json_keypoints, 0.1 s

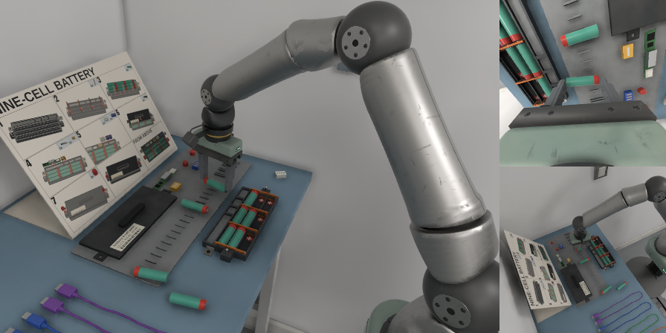R 546 -229 849, 0 0 -100, 98 -19 0, 64. Camera 229 459 1379, 27 -80 -54, -93 -37 8
{"arm": {"points": [546.3, -228.8, 969.0, 505.2, -221.1, 849.0, 587.5, -237.0, 849.0]}}

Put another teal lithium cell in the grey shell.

{"arm": {"points": [517.8, -229.8, 971.0, 485.5, -211.1, 851.0, 550.0, -248.9, 851.0]}}
